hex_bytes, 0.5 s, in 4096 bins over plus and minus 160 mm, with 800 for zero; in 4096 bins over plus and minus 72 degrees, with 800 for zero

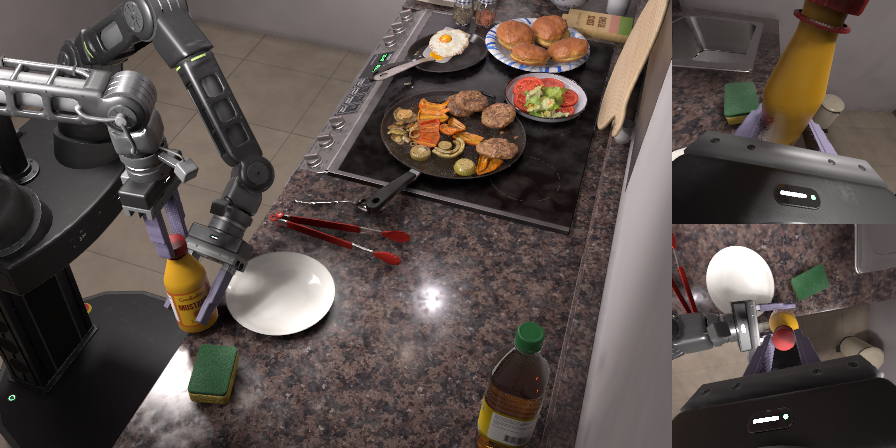R -268 853 838, 7 100 -3, -32 0 -95, 36. L -263 1004 819, -41 49 -77, -86 8 50, 59. Camera 1065, -1 70 71, 100 1 0

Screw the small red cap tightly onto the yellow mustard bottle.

8067FB800802801A95C2980080080080080080082E
